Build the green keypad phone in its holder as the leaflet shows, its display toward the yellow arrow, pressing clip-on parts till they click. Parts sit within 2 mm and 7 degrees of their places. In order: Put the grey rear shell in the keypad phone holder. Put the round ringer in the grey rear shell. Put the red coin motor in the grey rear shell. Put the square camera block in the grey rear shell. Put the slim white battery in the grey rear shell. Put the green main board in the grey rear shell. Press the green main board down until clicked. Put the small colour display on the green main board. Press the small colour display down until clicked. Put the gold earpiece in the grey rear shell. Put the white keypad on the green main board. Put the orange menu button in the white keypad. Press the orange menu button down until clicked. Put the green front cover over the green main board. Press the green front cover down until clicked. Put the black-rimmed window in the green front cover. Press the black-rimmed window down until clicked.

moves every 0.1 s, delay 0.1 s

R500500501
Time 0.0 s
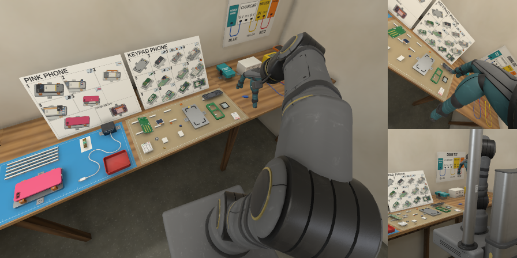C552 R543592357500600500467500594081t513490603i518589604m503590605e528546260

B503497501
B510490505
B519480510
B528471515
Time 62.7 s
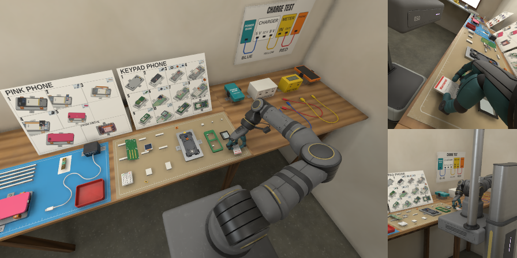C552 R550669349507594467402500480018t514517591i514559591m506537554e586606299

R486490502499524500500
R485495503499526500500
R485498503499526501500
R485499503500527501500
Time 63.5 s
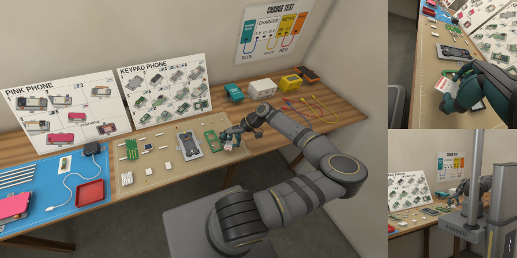C551 R544661363488594467406500535018t514518591i514559592m506537553e594597300

R485500501500527501500e503489479
R485500501500526501500e501486482
R485500501500526501500e498481485
R485500502500526501500
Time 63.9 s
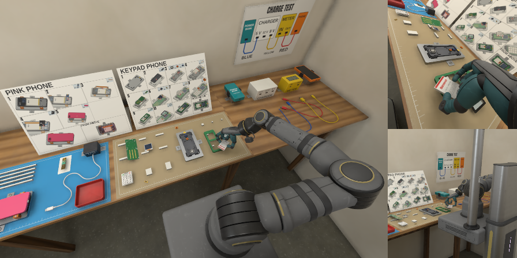C551 R539661364479593471419501559018t514518591i514559592m506537553e595592294

R484499502500526501500
R484499501500526501500
R484500501500526500500
R484500501500526500500
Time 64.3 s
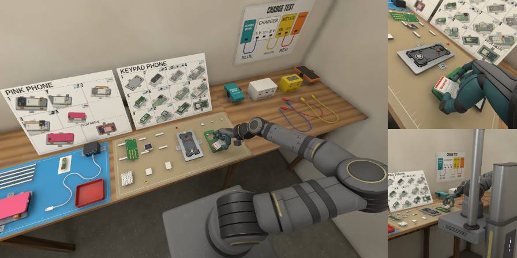C551 R533661365470593480444500583018t514518591i514559592m506537553e593583290

R484500501500526500500
R484500501500526501500
R484500502500527501500t500504498i501494498m500501499
R484500503501527501500
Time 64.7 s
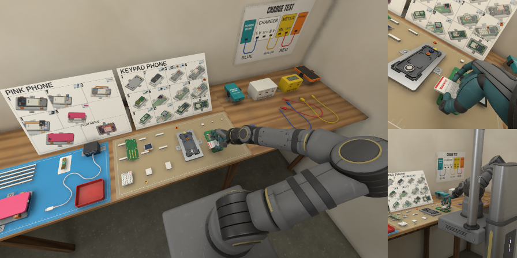C551 R528661365466593488469501595018t514518591i514559592m506537553e582567294

R485500509501527500500t499502499i500496499m500500501
R485499515501526500500
R484498518501526500500m500499502
R482498517501526500500t500503499i501495498
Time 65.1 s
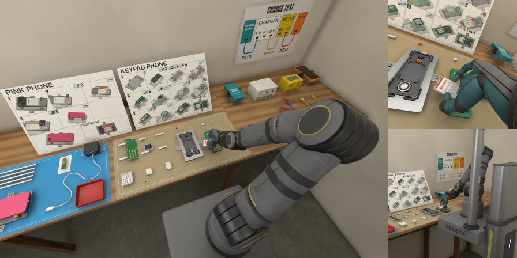C551 R522661368462593501504501600018t514518591i514560592m506538554e562554303

R481498512501526500500
R480499507500527500500t500504498i501494497m500500499
R480500501500527500500t500505498i501493497
R480500495500526499500
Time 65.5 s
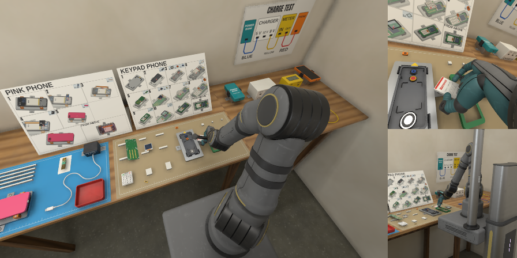C552 R512664360464592513535500594018t514518591i514559592m506537554e540554294

R483500489500526499500
R486500486500526500500m500501499
R487501487500527500500
R487501490500527500500e488507513
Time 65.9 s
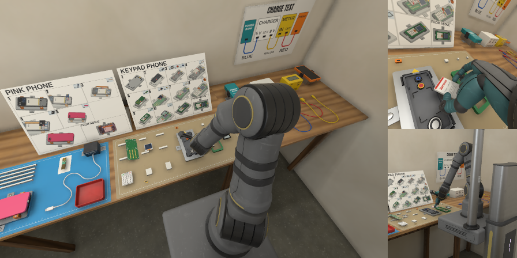C552 R506664357470592524562499579018t514518591i514559592m506537553e530553296

R486501495499527500500
R484501498500526501500
R483503500500526501500
R483505501500525500500
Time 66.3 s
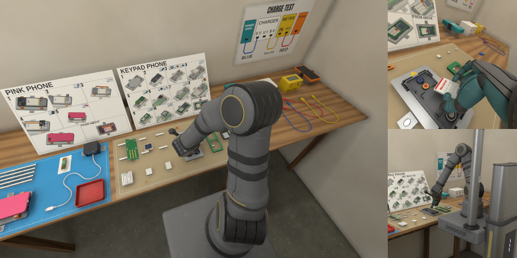C552 R502664355477592532581499559019t514518591i514559592m506538553e526556301

R488509501500519500500t500504498i501494498
R493512501500511500500t500505498i501493498
R498510500
Rt500503498i501495498
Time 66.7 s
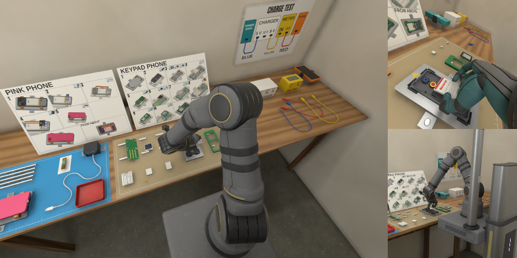C552 R497666355486592537594500535019t514518591i514559592m506538553e522562308

Rt500502499i501496499m500499501
Rm500499502
hold
Rm500500502
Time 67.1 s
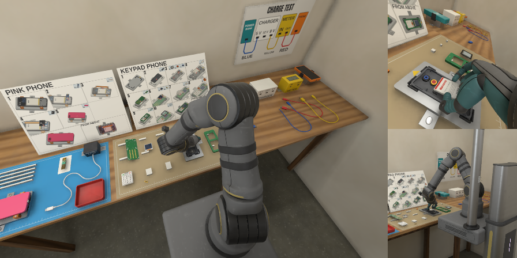C552 R497668355487592537594500533018t514518591i514560592m506537554e521563309

R500500500502500500500
R500499499507500502500
R500499498511500503500
R500499498514500503500
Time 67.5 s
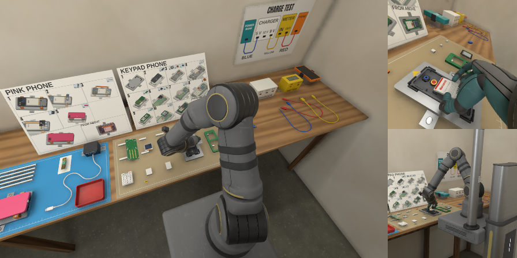C552 R497668355487591540594499533018t514518591i515560592m506537555e521563309

R499499498512500502500
hold
hold
hold
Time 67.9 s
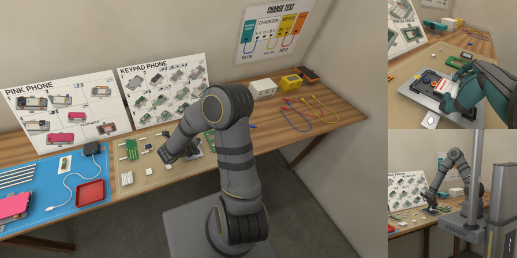C552 R497668355484584552594497533018t514518591i515560592m506537555e518563309

hold
R501503500501500500500
R501506499
R501507499501500500500
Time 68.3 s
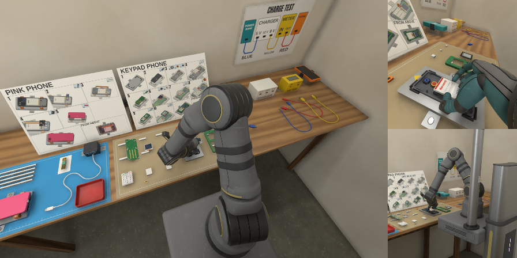C552 R497668355484584553594497533018t514518591i515560592m506537555e518564309

R501506500
R501504501
hold
hold
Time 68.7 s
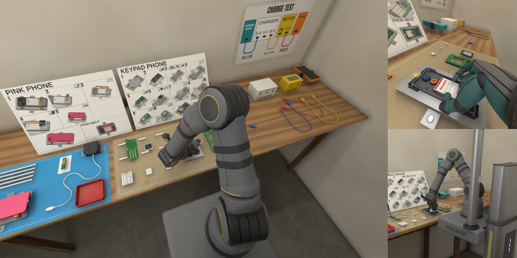C552 R497670355484583553594497533018t514518591i515560592m506537555e517565311

hold
Rt500501500i500498499
Rt499500500i500499500
Rt500499500i500501500
Rt500498500i500502500
Rt500497500i500503500
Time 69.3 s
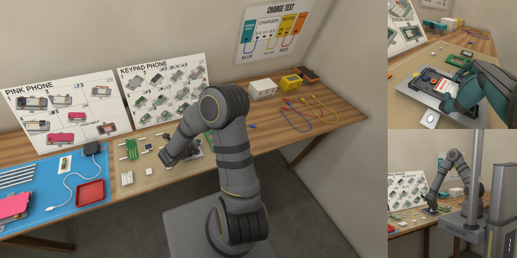C552 R497670355484583553594497533018t514518591i514560592m506537555e517565311

R500500500t499497500i500503500
Rt499497500
hold
Rt499498501
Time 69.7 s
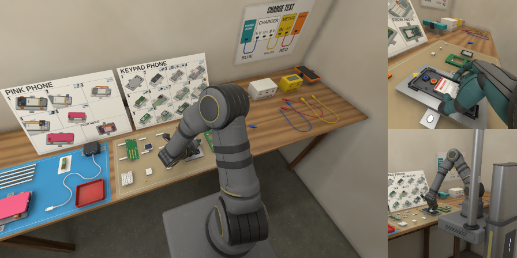C552 R497670355484583553594497533023t514515590i514563592m506537555e517565311

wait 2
R500498501
R501496502493500498500t499499500
R500493503480501494500t499499500
R500491505467501490500t500501500m500499503e516496500
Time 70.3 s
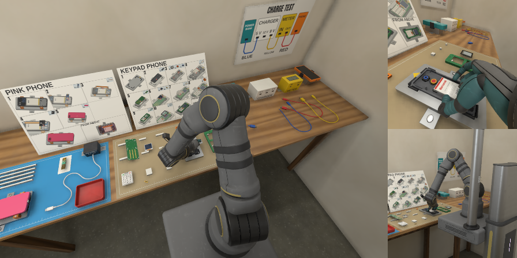C552 R497670355484584553594497533024t514514591i514563592m506537555e518565310

R498491506460501489500i499500499m500499504e516505509
R498493505464500491500t500502499m500500505
R498496503477499495500m500500504
Rt500501500
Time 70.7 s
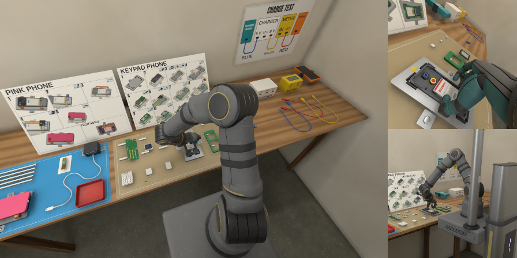C552 R497668355496599515595499532023t513514591i514563592m506537559e522565312

hold
Rm500500501
R501500500
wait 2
R497494500500500501500t498495500i499505500
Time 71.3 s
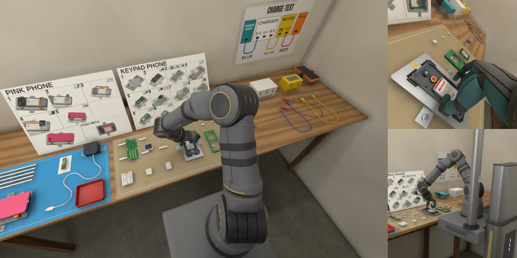C552 R497668355498600506594500533022t513515591i513563591m506537562e523567313

R490489499501500502500t499492502i499508502
R473488498502500505500
R454492497503500508500
R437496495504501510500
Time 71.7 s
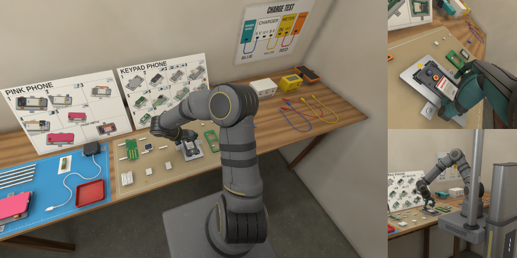C552 R493665355496600507594502533032t512509592i513570593m506537562e522566312

R427499494505501512500
R422500493506501513500t500499500
R421500493506501514500
R421500493506501514500
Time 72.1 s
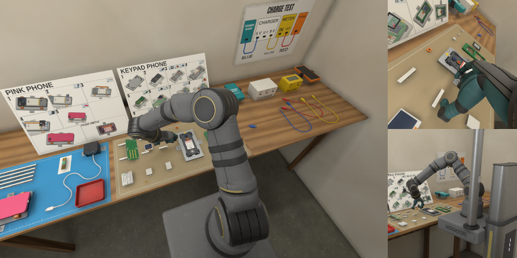C552 R466664353481597513594513533034t512507593i512571593m506537562e514570314

R422500493506501513500
R427501494506502512500
R435503495505502511500
R454507496504501509500
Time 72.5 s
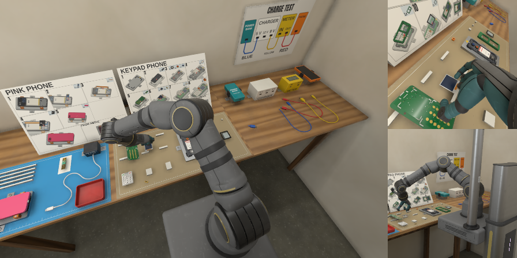C552 R440664351468593520591524532035t512507593i512571593m506537562e501578314

R473511498
R489509500
hold
R500501500500500501500
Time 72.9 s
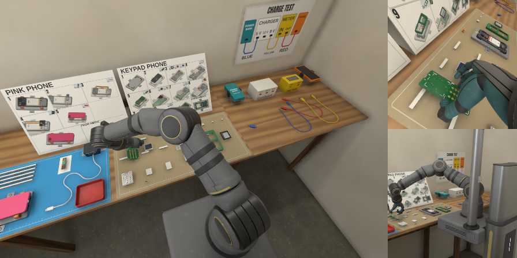C552 R430667350463590523590529532035t512507593i512571593m506537562e493584313

R501500500
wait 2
R501505500
R501510500
R500513499
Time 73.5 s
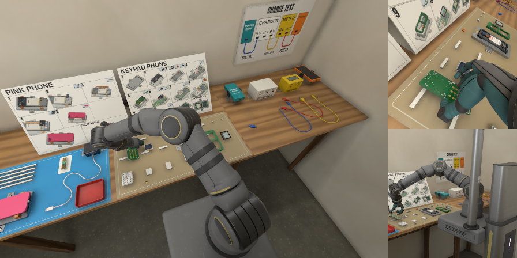C552 R430668350462590523590530532035t512507593i512571593m506537562e493585313

R500512500
hold
R501503501
hold
